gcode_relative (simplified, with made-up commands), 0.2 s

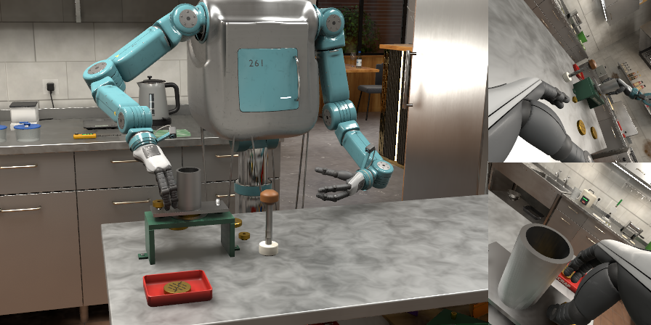R 501 -428 142, 16 17 -97, 99 -6 15, 50, tips 17 12 124, 22 77 125, 4 77 125. L 325 70 97, -37 -92 13, -87 39 31, 96, tips 15 12 123, 21 -106 124, 4 -106 125. Base. Camera 1804 -780 556, -90 37 -23, 38 92 1

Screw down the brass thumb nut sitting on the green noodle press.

T1 G91 G1 X14.1 Y-9.4 Z-0.6 A0.0 B0.0 C0.0 S45.4
T1 M100 (thumb) -0.6 1.4 0.2
